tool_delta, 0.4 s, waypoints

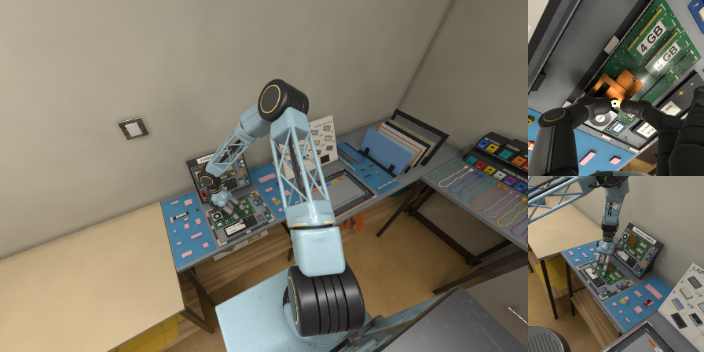R -209 913 604, 11 99 -5, 91 -12 -41, 12, tips 0 -19 158, 30 124 157, 0 17 161, -30 125 157. Base. Camera 936, 0 72 69, 100 0 0

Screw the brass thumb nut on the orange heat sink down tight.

R500500499500500504488t500503500i500499500m500493500r500500500
